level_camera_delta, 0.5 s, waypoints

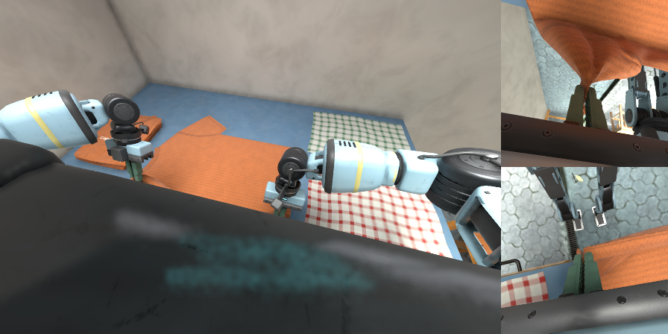R 88 538 180, -11 92 -37, -96 -1 27, 4. L -360 449 280, -12 89 -45, 97 0 -25, 6. Base. Head 14 54. Camera 1425, 0 81 58, 100 0 0

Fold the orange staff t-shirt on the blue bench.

R508502531491500502497 L518505570496500501501 B500500500 E500499
